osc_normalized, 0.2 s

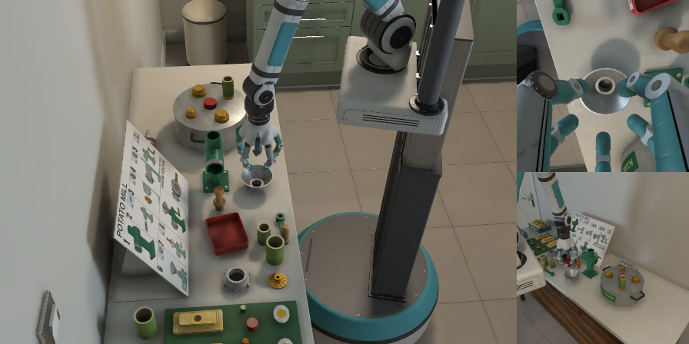R 373 229 148, 0 -1 -100, 68 -73 1, 59, tips 0 -38 147, 35 -11 147, 22 31 147, -22 31 147, -36 -11 146. Base. Camera 154 1493 1380, 12 -70 -71, -98 -18 1

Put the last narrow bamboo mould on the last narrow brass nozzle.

[-0.084, 0.331, -0.062, -0.002, -0.001, 0.231, 0.25, 0.000, 0.000, 0.000, 0.000, 0.000, 0.000, 0.000, 0.000, 0.000, 0.000, 0.000, 0.000, 0.000, 0.000, 0.000, 0.000, 0.000, 0.000]
